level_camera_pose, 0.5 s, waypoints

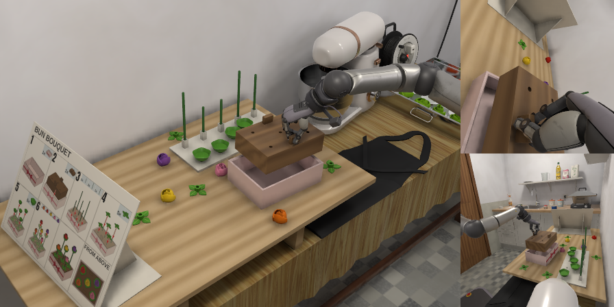R 188 869 1262, 2 98 18, -100 1 5, 0, tips 32 33 101, 20 45 106, 4 29 97, -8 36 46. Base. Camera 1167, 1 59 80, 100 -2 0
R547717565502598518400501505000t500500500i500500500m500500500r500500500 B500500500

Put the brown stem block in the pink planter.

R545719563502598518400501505000t483538473i492474486m500498499 B501500500
